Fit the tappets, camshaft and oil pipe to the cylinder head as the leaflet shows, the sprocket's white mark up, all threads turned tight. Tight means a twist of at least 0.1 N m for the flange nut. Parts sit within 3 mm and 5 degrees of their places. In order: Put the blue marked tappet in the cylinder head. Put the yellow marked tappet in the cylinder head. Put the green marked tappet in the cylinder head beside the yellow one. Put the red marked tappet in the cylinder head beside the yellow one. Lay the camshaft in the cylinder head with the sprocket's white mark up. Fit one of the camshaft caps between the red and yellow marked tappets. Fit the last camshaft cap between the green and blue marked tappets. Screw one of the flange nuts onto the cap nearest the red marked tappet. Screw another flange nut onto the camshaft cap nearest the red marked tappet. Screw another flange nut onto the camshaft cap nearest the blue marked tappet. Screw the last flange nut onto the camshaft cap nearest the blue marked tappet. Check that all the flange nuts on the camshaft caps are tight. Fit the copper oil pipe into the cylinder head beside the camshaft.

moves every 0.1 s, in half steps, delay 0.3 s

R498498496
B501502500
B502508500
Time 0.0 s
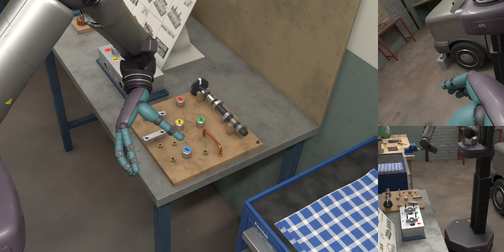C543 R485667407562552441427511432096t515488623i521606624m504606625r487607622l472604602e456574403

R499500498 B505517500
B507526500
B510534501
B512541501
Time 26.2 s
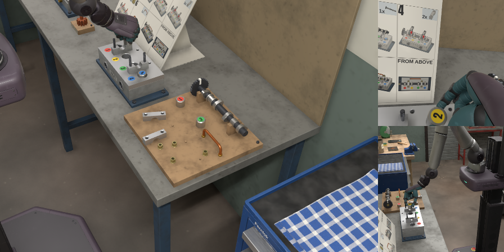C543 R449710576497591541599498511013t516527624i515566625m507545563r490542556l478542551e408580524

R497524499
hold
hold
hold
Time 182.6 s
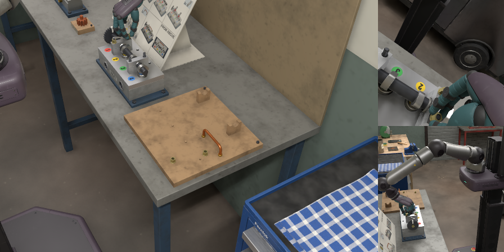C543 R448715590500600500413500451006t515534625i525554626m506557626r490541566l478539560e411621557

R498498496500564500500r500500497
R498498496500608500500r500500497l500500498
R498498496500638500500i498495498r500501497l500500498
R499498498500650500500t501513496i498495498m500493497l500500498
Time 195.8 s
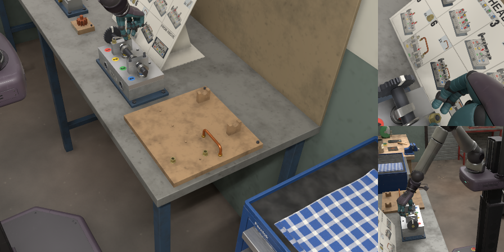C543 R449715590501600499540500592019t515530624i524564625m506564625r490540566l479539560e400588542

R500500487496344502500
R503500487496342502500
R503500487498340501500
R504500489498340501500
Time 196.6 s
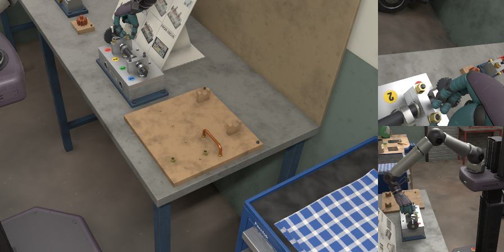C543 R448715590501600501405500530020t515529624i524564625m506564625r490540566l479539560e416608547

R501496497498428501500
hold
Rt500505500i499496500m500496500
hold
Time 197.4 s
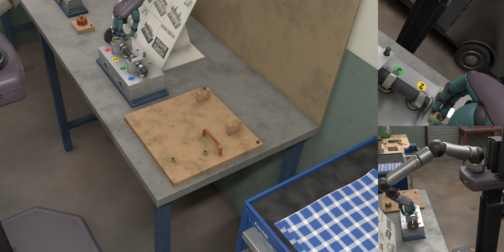C543 R448715590500600500414500449012t515533624i523560625m506561625r490540566l479539560e411622557

R498500496t500503499i500499500m500499499
Rt501510497i499497499m500496498r500501499l500500499
Rt501514496i499495498m500494498r500500497l500500497
Ri499495498l501500497
R498498496500506500500m500494498r500500497
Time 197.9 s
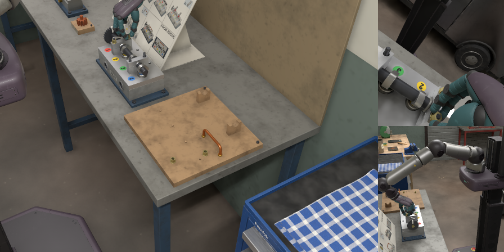C543 R448715590500600500414500450008t515535624i524557626m506558625r490540566l479539560e411622557

R498498496500542500500t501514495i499495498m500493497r500500497l501501497
R498500496500588500500t502516495i498494498m499492497
R498500496500626500500t502517494m499492496r500500497l500500498
R498498496500646500500r500500497l500500498
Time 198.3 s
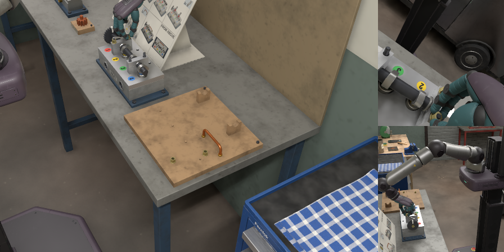C543 R448715590500600500413500451006t515536624i524556625m506557625r490540562l479539556e411622557

R499498498500654500500l500500498
R499498498500658500500m500492496r499501498l500501498
R499498498502660499500
R499498498502660499500
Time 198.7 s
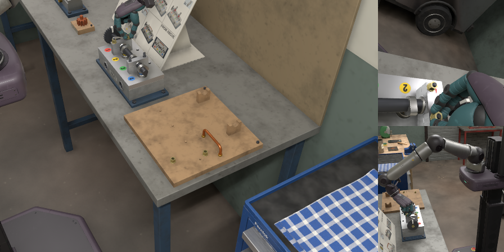C543 R448715590500600500400500500005t515536624i523556625m506557625r491540559l479540554e414616553

R499498498502658499500r500501499l500501499
R500498500500658500500
R500498500500658500500
R502498499500658500500t500518494r500502499
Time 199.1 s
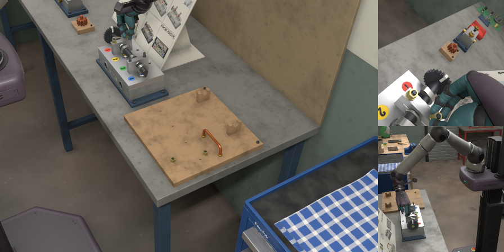C543 R448715590500600500440500580005t516536624i523556625m506556625r490541557l479541552e411603548

R500498496500658500500
R499500494500656500500t499519493m500496498
R499500494498656501500
R499500494498656501500
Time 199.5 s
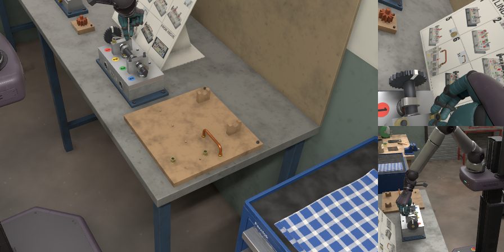C543 R448715590500600501518499598005t516534625i523555625m506553624r490542556l478542551e402592544

R499498494500656500500e346552572
R498498496500658500500
R498498496501658497500
R498498496499658498500e450578552
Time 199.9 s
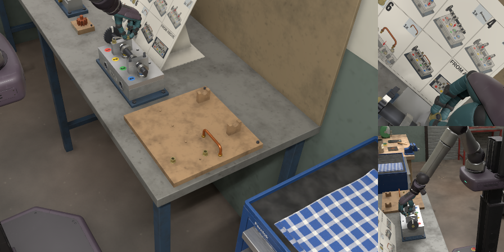C543 R448715590499600500584501554005t516535625i523555625m506554624r490543556l478542551e384590550

R498498496499658498500
R498500496499658498500
R500500496500658500500
R498500496500658500500
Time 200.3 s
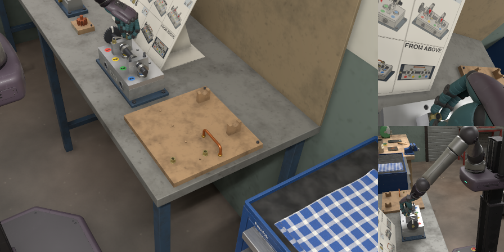C543 R448715590500600501599501485005t515535625i523555625m506555624r490543556l478542551e368600559

R500500496498658501500
R500500496498656501500t500516495i500495498m500497499
R500498496499624503500t500507498i500498499m500498499
R500498496499582503500t500499500i500501500m500501500
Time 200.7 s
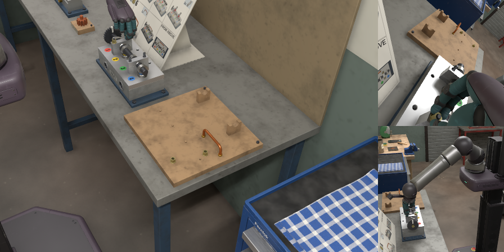C543 R448715590501600501547501412005t515536624i523555625m506555624r490543556l478542551e373613566

Rt501497500i500504500m500502500
R498498496500518500500t501496500i500505500m500505500
Rt502495499i500507500m500507500r500498504l500500502
Rt501497500m500506501r500499504l500499503
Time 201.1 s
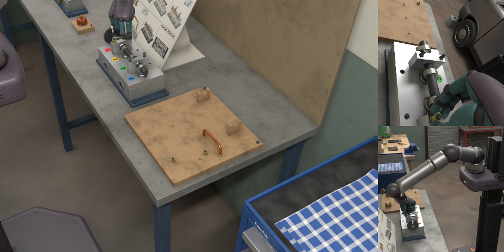C543 R448715590500600500486500401008t513533625i524556625m506556624r490543556l478542551e388623567

Rr500498507l501498506
hold
R499500498500496500500t500501500r500499505l500500503
R499500498500462500500r500500502l500500502
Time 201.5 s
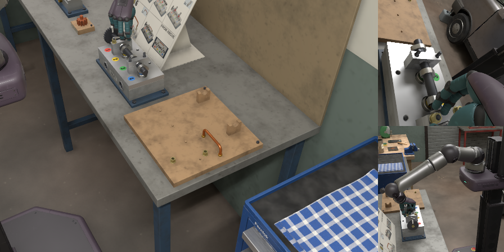C543 R448715590500600500481500402020t515529624i524563625m506563625r490542559l478541553e390624567

R499500498500418500500i500501501r500500502l500500502
R499498498500378500500
R498496496500354500500
R498496496499344498500
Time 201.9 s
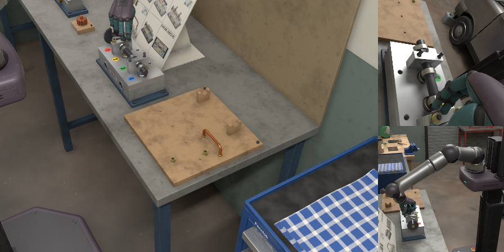C543 R448716590500600500489500401019t515529625i524564625m506564625r490540565l479540558e389624567

R498496496499340498500
R496496497499340498500
R496496497499340498500
R495498498499340498500
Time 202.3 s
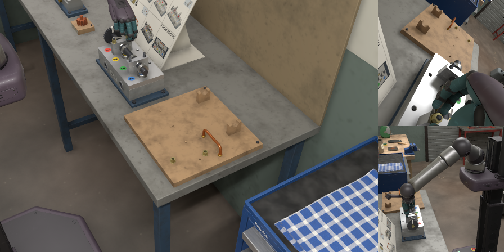C543 R449716590500600501558501419020t515529625i524565626m506564625r490540566l479540559e374614566

R495498498500340500500
R495498498500340500500
R495498498500340500500e624434434
R495498498502346499500
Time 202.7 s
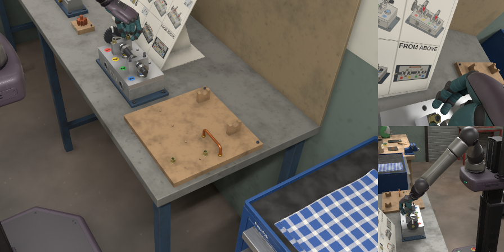C543 R449715590500600500599500488020t515529625i524565626m506564625r490540566l479540559e367602560

R493498499503354501500e662460417
R495496498503360501500e651480422
R496496497503362501500t499499500e623504446
R498496496503360501500
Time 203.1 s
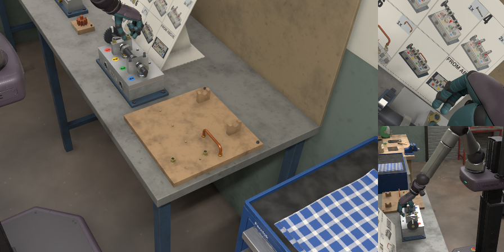C543 R449716590500600498576501565019t516530624i524565626m506564625r490540566l479540559e382591551

R496498493501354502500t499499500
R497500490499348503500e563562515
R498500487497344504500e555578531
R500500487497342504500
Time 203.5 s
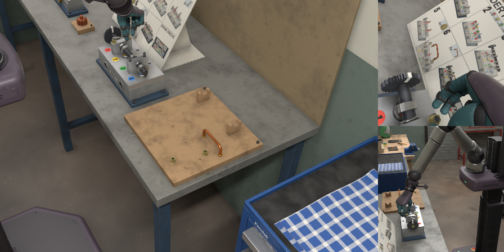C543 R448715591502600500522500597020t515529625i524565626m506564625r490540566l479540559e402590542

R501500488496342502500t500501499
R504500489498342501500t500501500
R503500492498342501500
R503498492498342501500
